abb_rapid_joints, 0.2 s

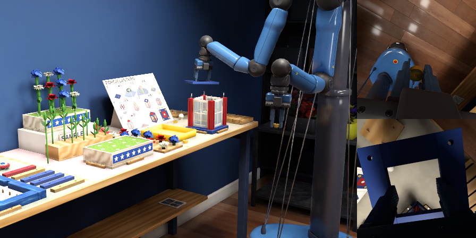R joints 43 12 108 -7 -110 -136, 388 -537 1070, 4 -20 -98, -100 0 -4, 65. L joints 27 -2 114 0 -109 30, 387 370 1008, 5 3 -100, 83 -55 3, 23. Torso joints 845. Base. Camera 1296 2062 1425, -28 -94 -21, -96 28 0
T_ROB_R: MoveAbsJ [42.8,12.3,107.6,-7.1,-110.4,-135.9], vmax, fine, tool0;
T_ROB_R: g_MoveTo 65.3;
T_ROB_L: MoveAbsJ [26.9,-2.2,114.4,0.2,-108.7,29.7], vmax, fine, tool0;
T_ROB_L: g_MoveTo 23.3;
Set_torso [845.0];
Set_base [0.0,0.0,0.0];

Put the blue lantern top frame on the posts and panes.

T_ROB_R: MoveAbsJ [37.3,7.8,116.4,-5.7,-111.7,-145.8], vmax, fine, tool0;
T_ROB_R: g_MoveTo 71.3;
T_ROB_L: MoveAbsJ [27.0,-2.2,114.4,0.2,-108.7,29.6], vmax, fine, tool0;
T_ROB_L: g_MoveTo 0.3;
